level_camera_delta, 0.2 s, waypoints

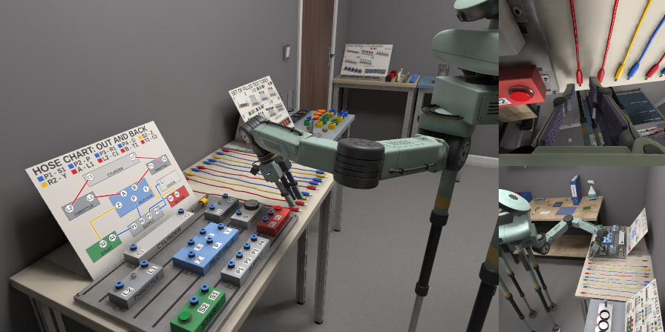R 119 532 962, 46 89 -5, 43 -17 89, 24. Base. Camera 579, -1 40 92, 100 3 0

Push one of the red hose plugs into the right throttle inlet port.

R497513500500495500500 B500499500
